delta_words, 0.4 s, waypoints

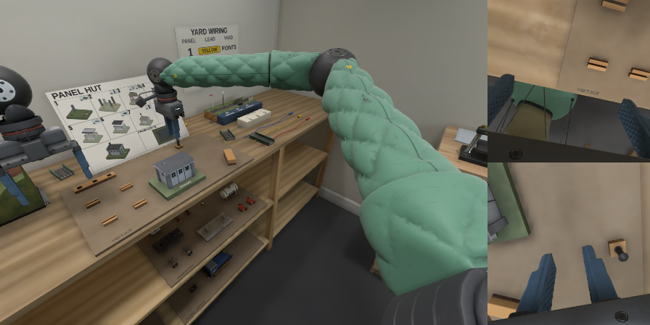R -254 362 714, 0 100 -1, -74 0 68, 29. L -418 321 374, 13 98 -12, 67 0 74, 110. Camera 482, 0 57 82, 100 -1 0

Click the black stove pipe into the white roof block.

R left 19 down 48 away 85 tipaway 0 open 1 L right 0
